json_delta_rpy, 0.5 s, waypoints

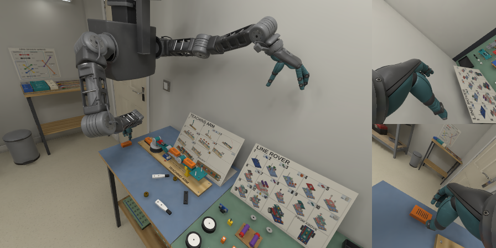R -27 -34 920, -1 0 -100, -95 30 1, 45, tips 15 17 124, 24 77 125, 6 77 125, -10 40 66. L 790 54 1452, 14 25 -96, -99 2 -14, 96, tips 15 12 123, 21 -106 124, 4 -106 125, -13 -107 122. Base. Camera 771 -719 1591, -40 78 -47, 86 50 10

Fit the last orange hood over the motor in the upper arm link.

{"right": {"position": {"x": -5.7, "y": -11.0, "z": -47.8}, "rotation": {"roll": 0.0, "pitch": 0.0, "yaw": -0.1}, "grip": 0.45, "thumb": {"thumb_x": 0.0, "thumb_y": 1.1, "thumb_z": 0.0}, "index": {"index_x": 0.0, "index_y": -1.4, "index_z": 0.0}, "middle": {"middle_x": 0.0, "middle_y": -1.5, "middle_z": 0.0}, "ring": {"ring_x": 0.0, "ring_y": 0.0, "ring_z": 1.0}}, "left": {"thumb": {"thumb_x": 0.0, "thumb_y": -0.1, "thumb_z": 0.0}, "index": {"index_x": 0.0, "index_y": 0.1, "index_z": 0.0}, "middle": {"middle_x": 0.0, "middle_y": 0.1, "middle_z": 0.0}}}
